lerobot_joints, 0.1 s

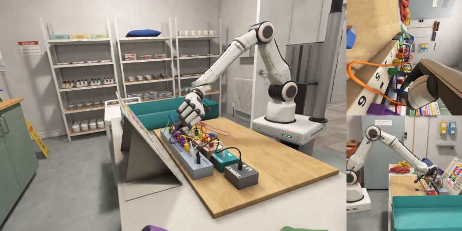R joints 20 23 108 -69 -52 10, 766 -77 94, 78 -15 -61, 29 95 14, 0, tips 21 52 176, 23 81 178, 9 64 89, -15 60 80, -31 59 72. Torso joints 390. Base. Camera 1194 536 388, -53 -80 -29, -82 57 -6
{"j1.pos": 19.8, "j2.pos": 22.7, "j3.pos": 108.2, "j4.pos": -69.0, "j5.pos": -52.0, "j6.pos": 10.0, "grip.pos": 0, "thumb_x.pos": 21.3, "thumb_y.pos": 51.6, "thumb_z.pos": 176.0, "index_x.pos": 22.7, "index_y.pos": 80.9, "index_z.pos": 178.0, "middle_x.pos": 9.5, "middle_y.pos": 64.3, "middle_z.pos": 89.0, "ring_x.pos": -14.6, "ring_y.pos": 60.4, "ring_z.pos": 79.6, "little_x.pos": -31.1, "little_y.pos": 59.3, "little_z.pos": 72.3, "t1.pos": 390.1, "forward.pos": 0.0, "left.pos": 0.0, "turn_left.pos": 0.0}

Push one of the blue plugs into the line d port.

{"j1.pos": 19.8, "j2.pos": 23.1, "j3.pos": 108.3, "j4.pos": -68.4, "j5.pos": -52.2, "j6.pos": 9.3, "grip.pos": 0, "thumb_x.pos": 23.6, "thumb_y.pos": 69.4, "thumb_z.pos": 169.8, "index_x.pos": 25.8, "index_y.pos": 62.4, "index_z.pos": 171.3, "middle_x.pos": 9.4, "middle_y.pos": 64.3, "middle_z.pos": 88.9, "ring_x.pos": -14.9, "ring_y.pos": 60.8, "ring_z.pos": 78.9, "little_x.pos": -30.2, "little_y.pos": 59.0, "little_z.pos": 72.9, "t1.pos": 390.0, "forward.pos": -0.1, "left.pos": 0.0, "turn_left.pos": 0.0}
